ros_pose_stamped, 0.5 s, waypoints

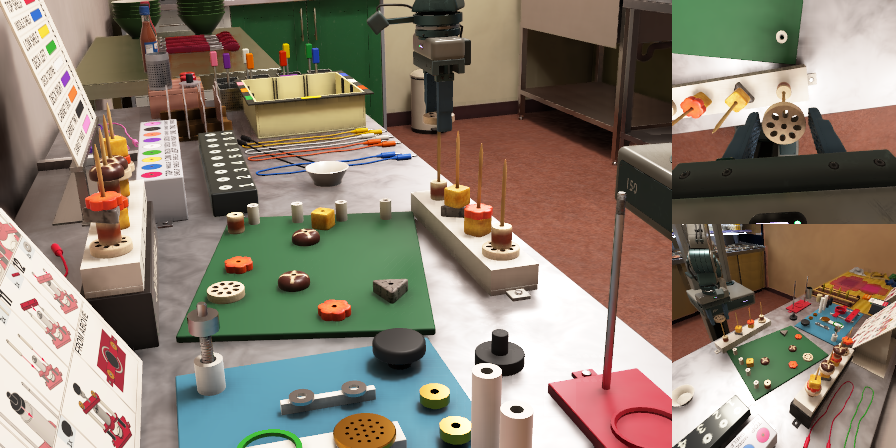R 443 -138 159, 0 1 -100, 5 -100 -1, 53. Base. Camera 690 975 422, -7 -93 -35, -99 10 -5
pose: {position: {x: 0.4432, y: -0.1383, z: 0.1588}, orientation: {x: -1.000, y: -0.026, z: 0.001, w: 0.004}}
gripper: {position: 0.0529}
base: {forward: 0.0000, left: 0.0000, turn_left: 0.000}

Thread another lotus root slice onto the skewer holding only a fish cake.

pose: {position: {x: 0.4432, y: -0.1383, z: 0.1748}, orientation: {x: -1.000, y: -0.027, z: 0.001, w: 0.000}}
base: {forward: -0.0003, left: 0.0000, turn_left: 0.000}
